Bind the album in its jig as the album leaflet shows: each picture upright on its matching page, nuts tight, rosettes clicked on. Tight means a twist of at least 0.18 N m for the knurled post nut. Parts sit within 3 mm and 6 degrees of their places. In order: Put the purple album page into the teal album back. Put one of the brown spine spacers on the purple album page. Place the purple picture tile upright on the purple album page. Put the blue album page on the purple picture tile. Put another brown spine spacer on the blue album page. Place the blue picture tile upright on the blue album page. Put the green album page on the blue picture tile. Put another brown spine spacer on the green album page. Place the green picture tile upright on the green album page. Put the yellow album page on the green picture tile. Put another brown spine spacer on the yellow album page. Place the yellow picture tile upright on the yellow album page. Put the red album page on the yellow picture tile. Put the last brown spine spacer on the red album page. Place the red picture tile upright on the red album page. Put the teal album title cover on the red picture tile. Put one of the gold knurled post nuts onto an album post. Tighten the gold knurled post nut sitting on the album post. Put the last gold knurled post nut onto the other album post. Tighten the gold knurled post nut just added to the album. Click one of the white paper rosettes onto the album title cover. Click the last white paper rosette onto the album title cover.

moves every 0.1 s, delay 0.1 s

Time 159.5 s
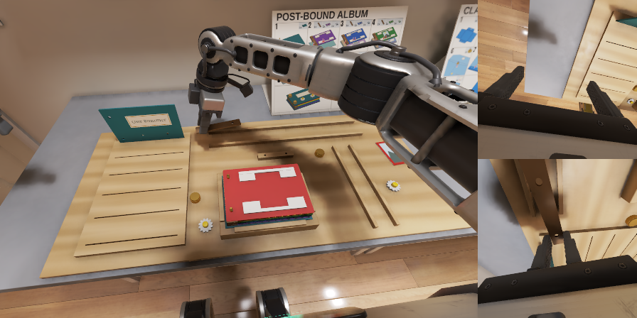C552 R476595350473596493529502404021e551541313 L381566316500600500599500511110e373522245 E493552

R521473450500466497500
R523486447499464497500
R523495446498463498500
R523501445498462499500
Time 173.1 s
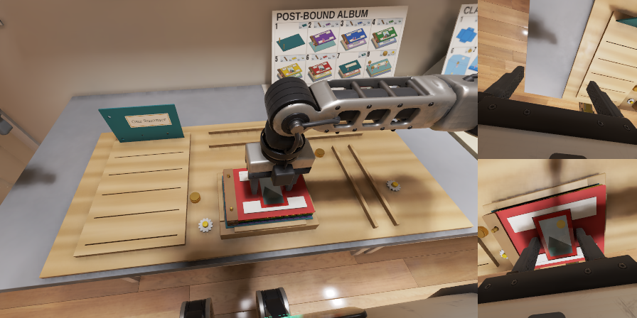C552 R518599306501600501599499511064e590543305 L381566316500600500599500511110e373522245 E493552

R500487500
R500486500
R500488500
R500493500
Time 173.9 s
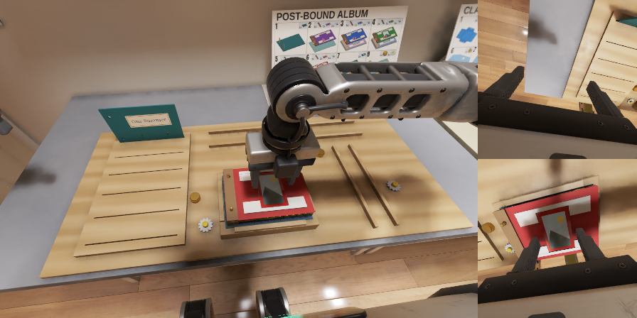C552 R518593306500600501599500512064e590540305 L381566316500600500599500511110e373522245 E493552

R482497518506488508500
R476496523508483510500e497498502
R471495529510478513500e498499501
R466494533512475515500e500503500
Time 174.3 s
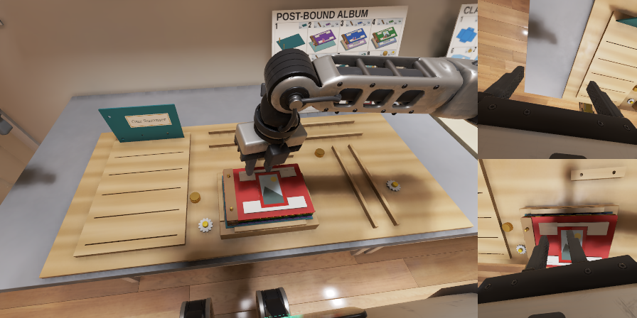C552 R509591315486599509594510533032e589539306 L381566316500600500599500511110e373522245 E493552

R462493536514473517500e498506500
R460492538514471518500
R460491538514470518500
R460491537515470519500
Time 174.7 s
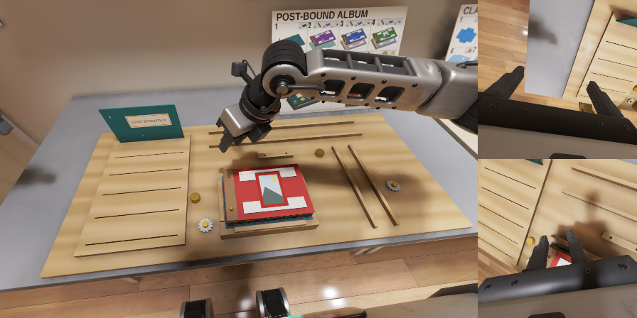C552 R493588331457589515568520571032e587542306 L381566316500600500599500511110e373522245 E493552

R460491536515471519500
R461490535514471519500
R463490533513473517500
R467492529512475516500
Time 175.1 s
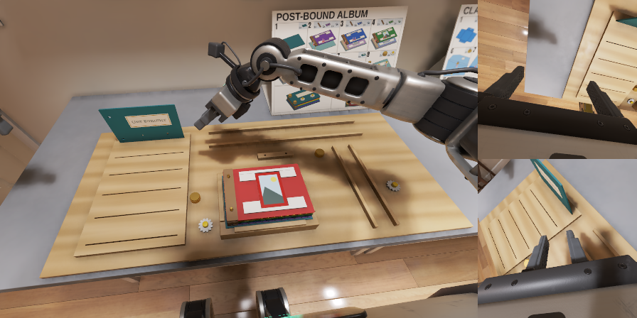C552 R476584346430571507525515596032e580548308 L381566316500600500599500511110e373522245 E493552

R472493524510479514500
R478494519509483511500
R484496514507488508500
R490498509504492505500
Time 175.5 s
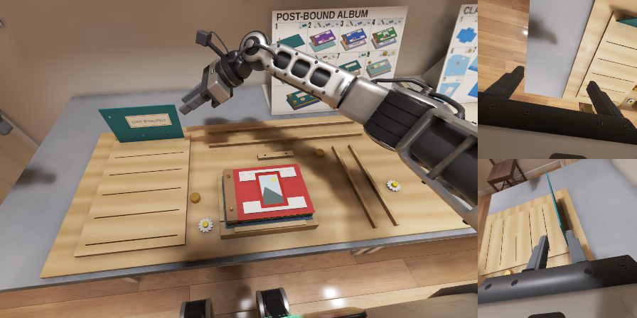C552 R466581355419558495497504600032e564554310 L381566316500600500599500511110e373522245 E493552

R495499504502496503500
hold
hold
hold
R491506499
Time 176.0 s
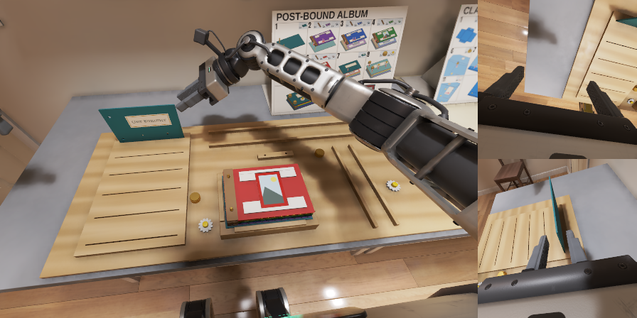C552 R463581358416554491489500599032e558554310 L381566316500600500599500511110e373522245 E493552

R482512498
R479515497
R481513498
R484510498
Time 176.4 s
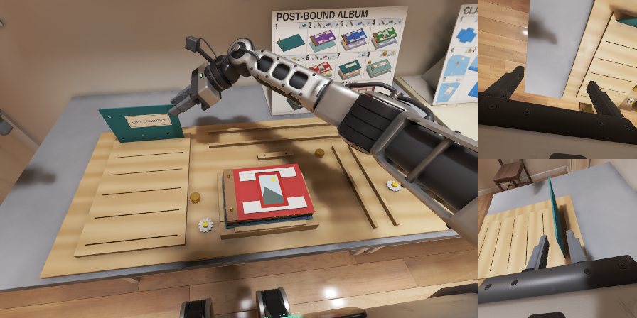C552 R457585357416554491489500599032e553555310 L381566316500600500599500511110e373522245 E493552

R488507499
R494504499
hold
R500500500
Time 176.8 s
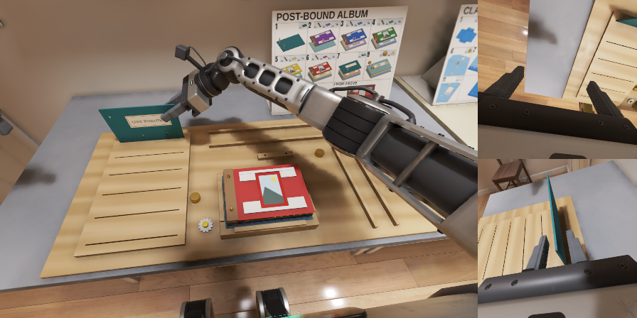C552 R452588356416554491489500599032e548556309 L381566316500600500599500511110e373522245 E493552

R500500500500500500468
R500500500
hold
hold
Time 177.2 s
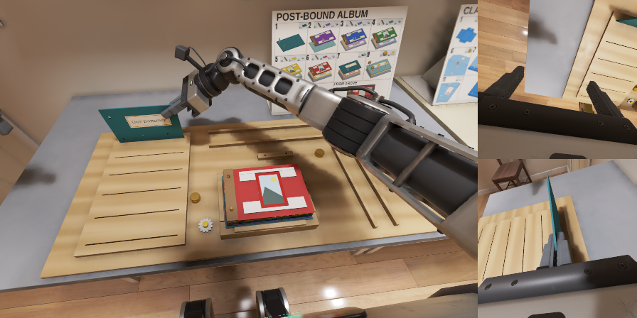C552 R452588356416554491489500599003e547556309 L381566316500600500599500511110e373522245 E493552

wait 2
R500488500
R501476500
R505463501
R511456501
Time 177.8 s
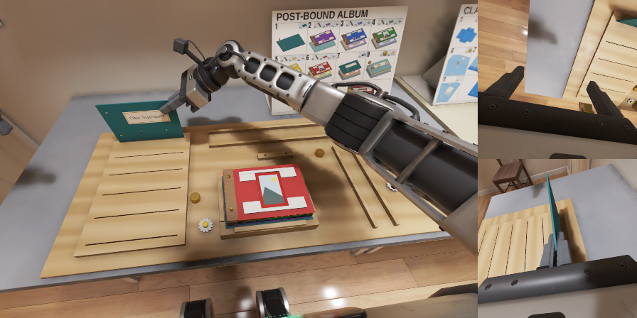C552 R452583356416554491489500599003e549554310 L381566316500600500599500511110e373522245 E493552

R515445502
R518441501499500500500
R525451494492500499500
R534469485483501497500
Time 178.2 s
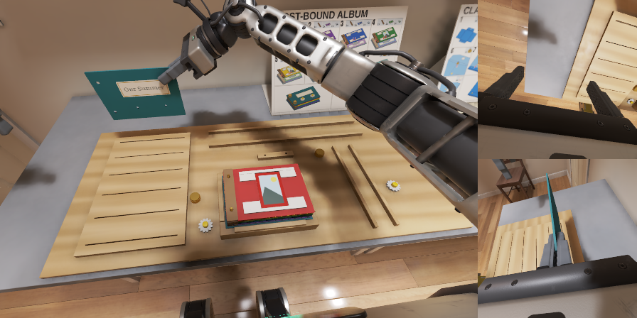C552 R458561357417554491489500599003e555544313 L381566316500600500599500511110e373522245 E493552

R544491476474502496500
R551506468467502494500
R555515464462502493500
R556515462460502493500
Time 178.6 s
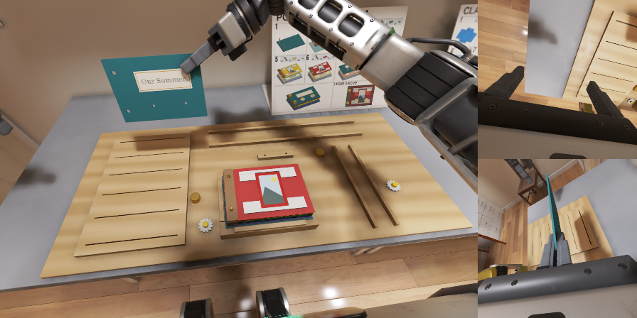C552 R476554347419553474493535593003e570543312 L381566316500600500599500511110e373522245 E493552

R557515462460502493500
R557517463461502493500
R554524467464502494500
R550532471467501495500
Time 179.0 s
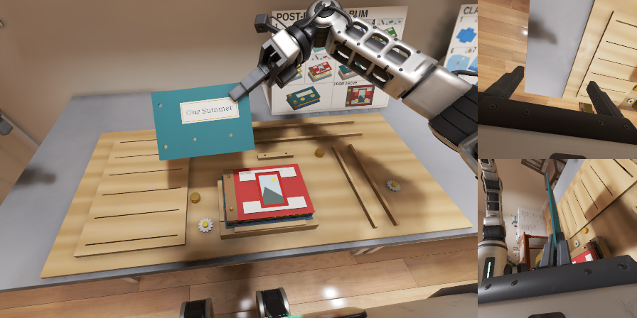C552 R500561331423539450503581558003e588550303 L381566316500600500599500511110e373522245 E493552

R547539475470501495500
R543541478474501495500
R536536482479501496500
R527530486484501497500
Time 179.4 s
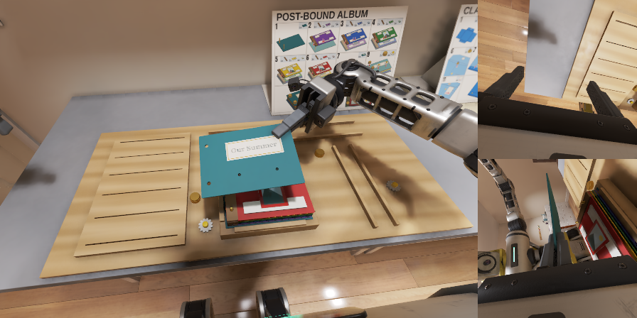C552 R521576320423519439511598518003e600558292 L381566316500600500599500511110e373522245 E493552

R515526492490500498500
R506522497496500499500
R501513499
hold
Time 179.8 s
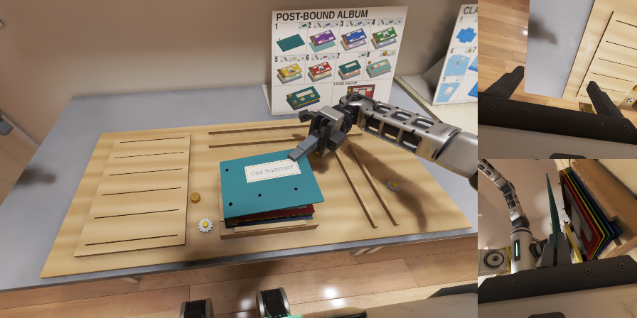C552 R528587316423511437514599501003e601562288 L381566316500600500599500511110e373522245 E493552

hold
R499500500
hold
R500500500
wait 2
R500503500
R499507501499501501500
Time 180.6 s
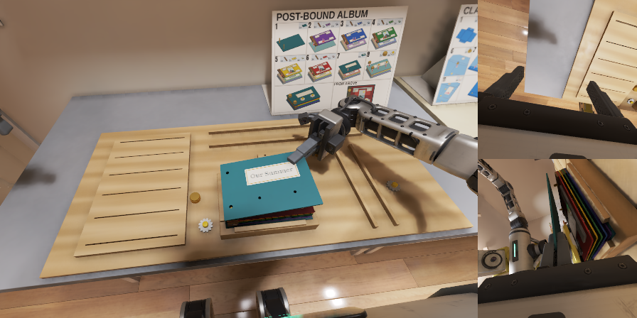C552 R528589316423512437514599502003e601562288 L381566316500600500599500511110e373522245 E493552

R499508501
R500507500
hold
R500503500
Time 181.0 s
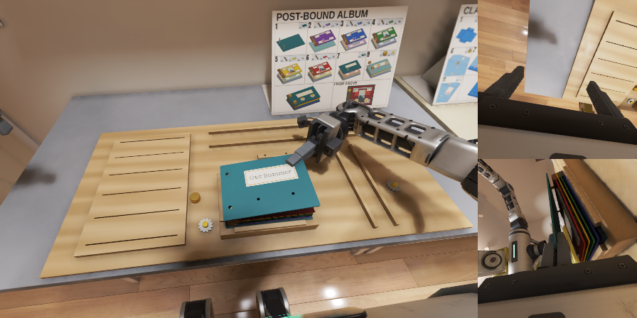C552 R528591316423510437512599501003e600564288 L381566316500600500599500511110e373522245 E493552

R500502500
hold
hold
R500501500500500498511
hold
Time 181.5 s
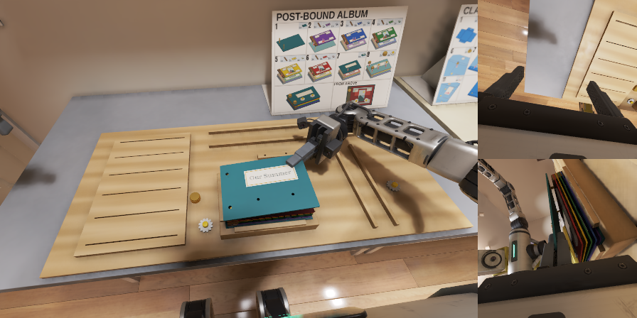C552 R528592316422509438511599501003e600564288 L381566316500600500599500511110e373522245 E493552

hold
hold
R501500500
R505500501501500495500e504492503
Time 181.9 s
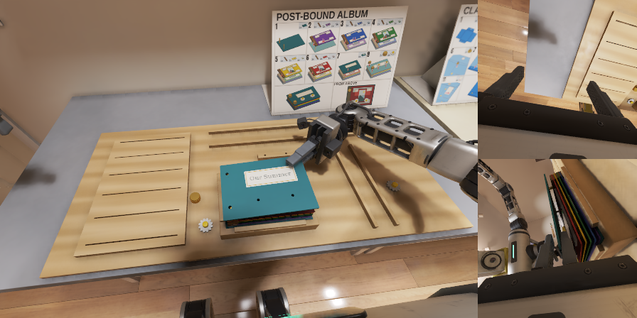C552 R528592316423510437513599501014e600564288 L381566316500600500599500511110e373522245 E493552

R509501502501500491500
R512501502501500489500
R514502502501500489500
R513501502501500491500
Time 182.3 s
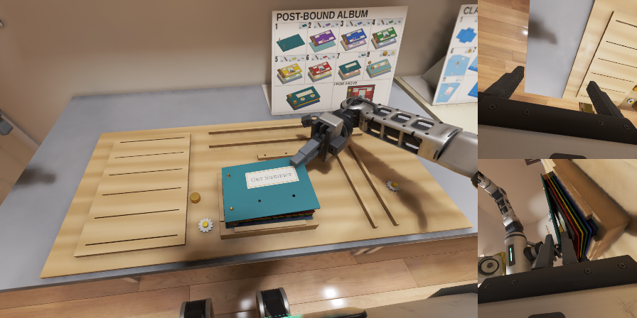C552 R531593317424520438524597502014e602560289 L381566316500600500599500511110e373522245 E493552

R512501502501499494500
R512500502
R513498503500500499500
R512492502
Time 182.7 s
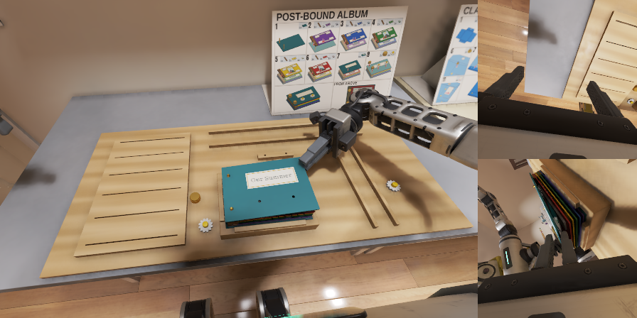C552 R537593318427528438533594503014e604558288 L381566316500600500599500511110e373522245 E493552

R511485502
R509481501
R507481501
R504488501
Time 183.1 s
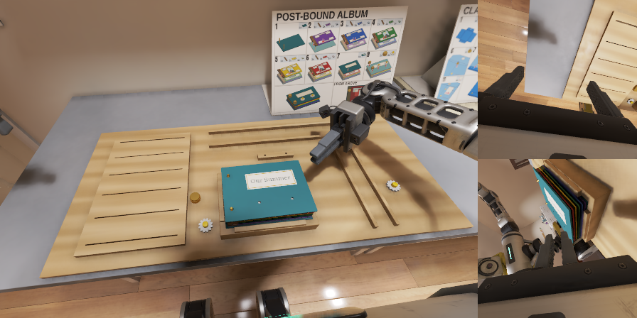C552 R542587318427528438533594503014e607555287 L381566316500600500599500511110e373522245 E493552

hold
hold
hold
R501501501505497501536
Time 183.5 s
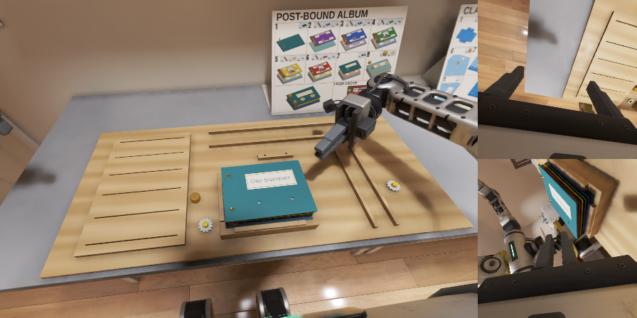C552 R543584319427528438533594503014e608554287 L381566316500600500599500511110e373522245 E493552

R502503503510494502500
R503504505516490503500
R505506506521487504500
R506508507527484505500
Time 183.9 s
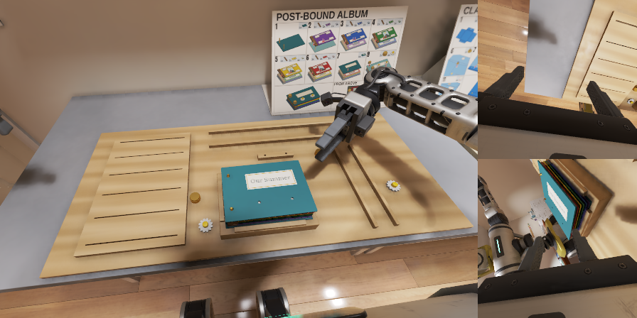C552 R544586320433537436528593524050e606553289 L381566316500600500599500511110e373522245 E493552

R507510509531481507500
R507510511533479507500
R507510512534479507500
R507510513535479507500
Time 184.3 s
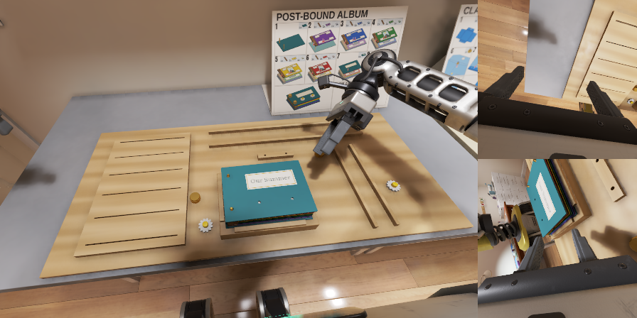C552 R547590324446560441506572569050e605552291 L381566316500600500599500511110e373522245 E493552

R507509514534478507500
R507509513531475505500e505493498
R508509512527471502500
R509508512523468498500
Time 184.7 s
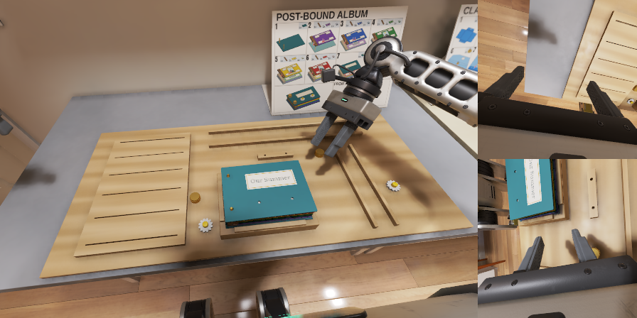C552 R550594330458581459472531591050e607549289 L381566316500600500599500511110e373522245 E493552

R509508512521466496500
R509508512520465495500
R509507512520465494500
R508506513519466494500
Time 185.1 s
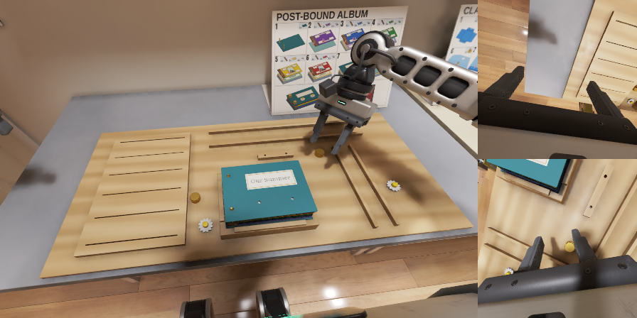C552 R554598335482594472430508571050e606548292 L381566316500600500599500511110e373522245 E493552

R508506513518467495500
R506505512516472496500
R505504509513478497500
R503503506509484498500
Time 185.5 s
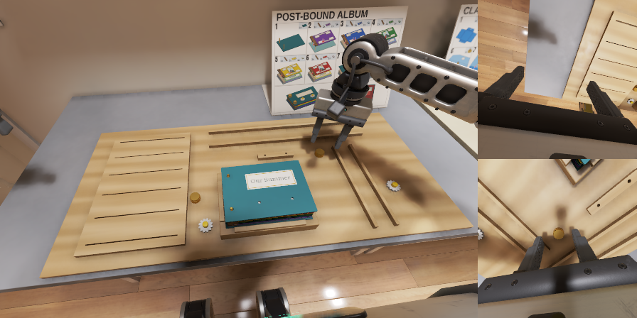C552 R557600341498600493406500534050e606547291 L381566316500600500599500511110e373522245 E493552

R502502504506490499500
R501501502503495499500
hold
hold
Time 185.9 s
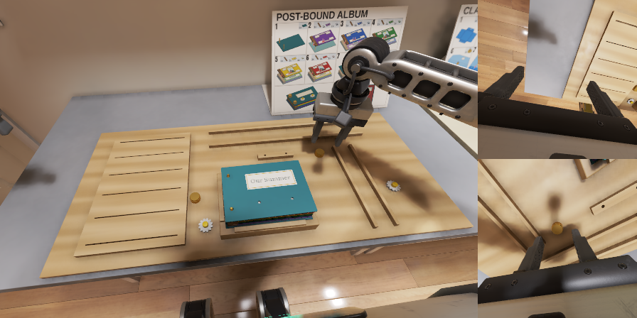C552 R558601342500600500402500520050e608546290 L381566316500600500599500511110e373522245 E493552

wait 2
R500511501
R501522502
R501525502
R500521501
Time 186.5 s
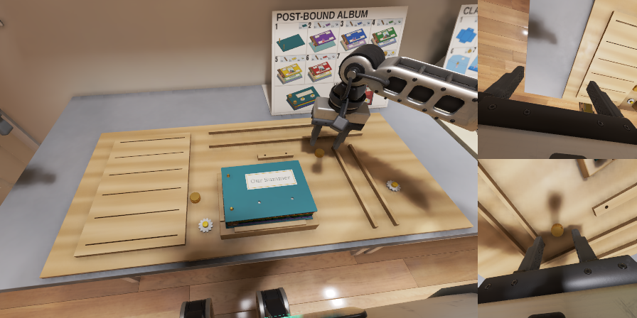C552 R558605342500600500402500521050e607548290 L381566316500600500599500511110e373522245 E493552

R499516500
R500511499
R500506500
hold
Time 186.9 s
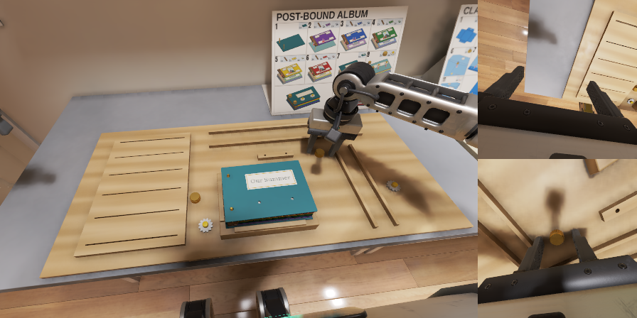C552 R558612343500600500402500521050e606551290 L381566316500600500599500511110e373522245 E493552

R500500500
R501500500500500500460
R500500500500500500460
R500500500500500500470
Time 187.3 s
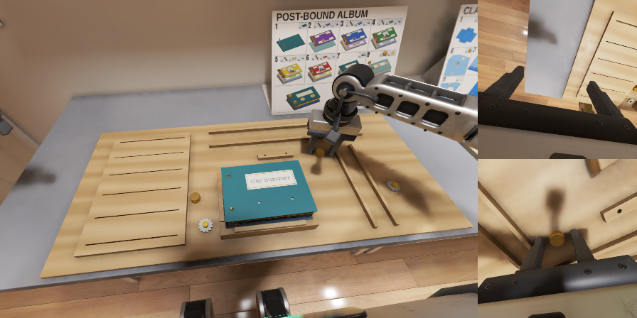C552 R558613343500600500402500521030e606551290 L381566316500600500599500511110e373522245 E493552

hold
hold
hold
R499487500
R496472498500498500500
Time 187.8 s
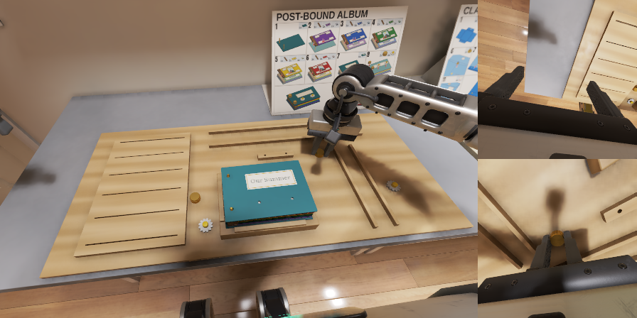C552 R558613343500600500402500521023e606551290 L381566316500600500599500511110e373522245 E493552

R485462494500492500500
R473458489499485500500
R463455485499479500500
R457457483500476500500
